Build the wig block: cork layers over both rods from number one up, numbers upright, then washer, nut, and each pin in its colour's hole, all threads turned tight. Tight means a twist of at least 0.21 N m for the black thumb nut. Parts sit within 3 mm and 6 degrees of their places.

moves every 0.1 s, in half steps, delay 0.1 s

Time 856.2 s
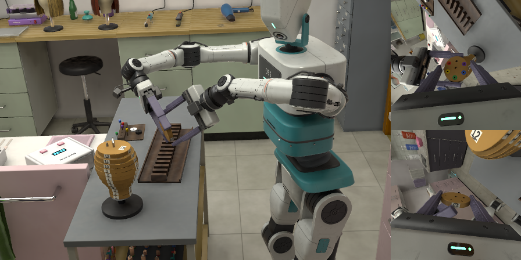C526 R466678612545558432495578563085e481649717 L464677617426561527542574447085e560619541

hold
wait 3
R500500500500500500520
hold
hold
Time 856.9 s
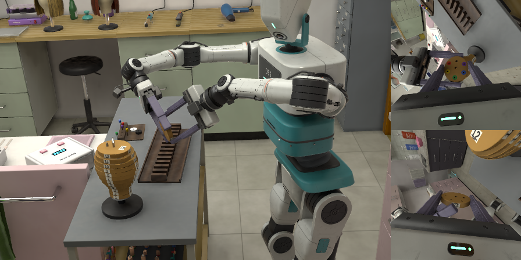C526 R466678612545558432495578563088e481649717 L464677617426561527542574447075e560619541

hold
R498496503 L502502497
R493490512 L505508491
R484482526 L510516483e516508489
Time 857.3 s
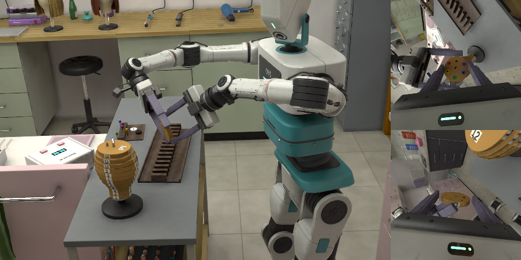C526 R466678612545558432495578563105e481649717 L464677617426561527542574447075e560619541

R480472540 L517522473
R483470555 L518522474
R489478571 L515518479
R496488582 L500508488501498498500e502522492
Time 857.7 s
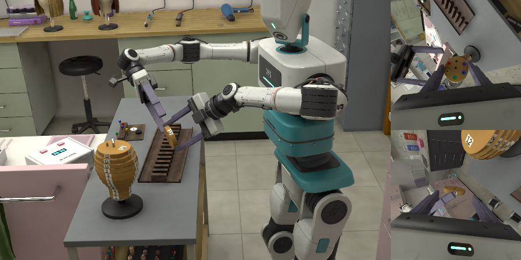C526 R462672622545558432495578563105e481647722 L468682611426561527541574447075e565623538

R504494589 L482496498502494497500e485510502
R508500578 L460488501504486493500
R506500555e512498550 L437478503506480490500
R503500530 L436474505506480490500
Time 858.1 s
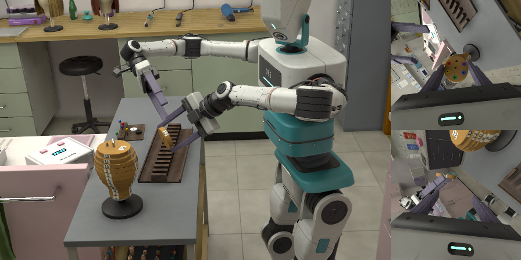C526 R463671640545558432495578563105e482648739 L462680611426563523548574452075e562624538

L452480501504484493500
R502500501 L472490499516478493500
L489496498534466490500
L500498500552452488500
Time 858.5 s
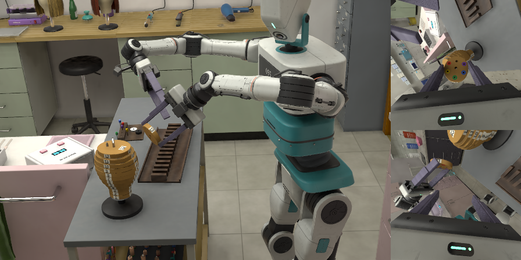C526 R463671643545558432495578563105e483647742 L453677611428567518559573465075e553619545

L500498500566440484500e499514494
L500500500573434481500
L500500500574432482500
L500502500574432482500
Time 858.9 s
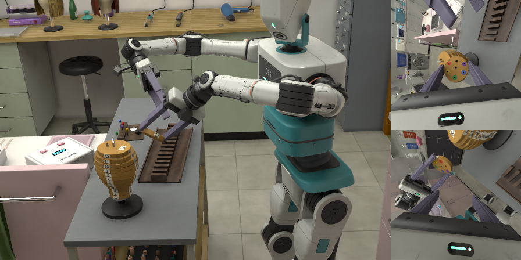C526 R463671643545558432495578563105e483647742 L453677611428567518569567528075e552622544

L500500500574432482500e496516495
L500500500570438482500
R500502500 L500500500559446484500
L493498500542458488500
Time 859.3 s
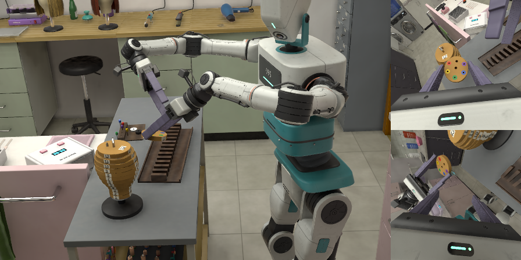C526 R463671643545558432495578563105e483647742 L453677611427566518540520589075e551627542

L480492502521476492500
L458484503509484494500
L437476503504478493500e453472546
L436476505504478493500e451472552
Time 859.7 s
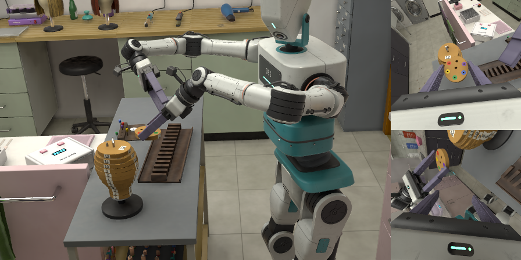C526 R463671643545558432495578563105e483647742 L446674611428568514522503598075e547627545

L453480504503484495500
L474488500504490498500
hold
hold
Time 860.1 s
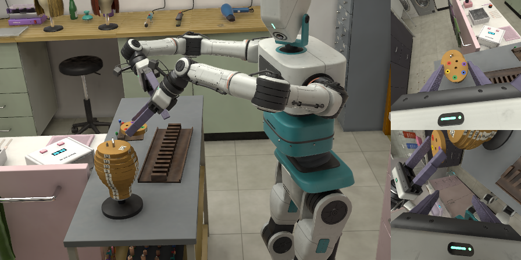C526 R463671643545558432495578563105e483647742 L437671612430571508511499599075e538623553

hold
L487500499498500499500
L472500497497500498500
L449502495495500497500
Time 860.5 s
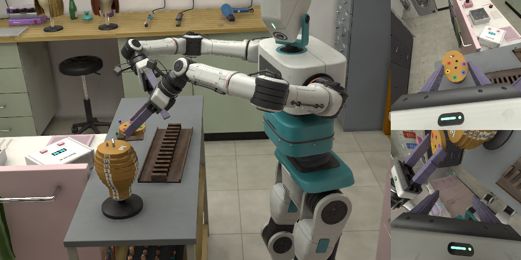C526 R463671643545558432495578563105e483647742 L435671611430571508511500599075e538623554

L433502494492502498500
L438506495494502499500
L452508494496500500500
L474514496
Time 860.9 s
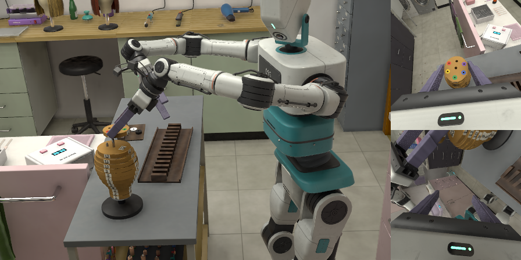C526 R463671643545558432495578563105e483647742 L424672610432573505512504599075e530625562

L491518499
L498520499
L500518500
L500514500
